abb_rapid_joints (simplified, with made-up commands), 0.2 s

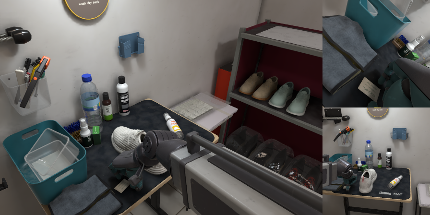R joints -32 74 28 22 -42 -37, 516 360 703, 1 0 -100, 55 83 1, 19, tips 17 22 105, 17 74 106, 7 36 86, -9 31 78, -19 32 70. Torso joints 540. Camera 36 264 1283, 84 -1 -54, 0 -100 2
MoveAbsJ [-31.8,74.4,27.8,21.8,-41.6,-36.9], v10, fine, tool0;
g_MoveTo 18.7;
Set_thumb [16.7,21.5,105.1];
Set_index [17.0,74.4,105.6];
Set_middle [6.7,36.1,86.0];
Set_ring [-9.0,31.3,77.8];
Set_little [-18.7,31.9,69.9];
Set_torso [539.8];

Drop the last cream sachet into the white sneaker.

MoveAbsJ [-31.8,73.7,29.5,22.1,-40.9,-37.3], v40, fine, tool0;
g_MoveTo 19.1;
Set_thumb [16.7,21.7,105.1];
Set_middle [6.7,36.2,86.2];
Set_ring [-9.1,31.2,77.5];
Set_little [-18.2,32.1,70.3];
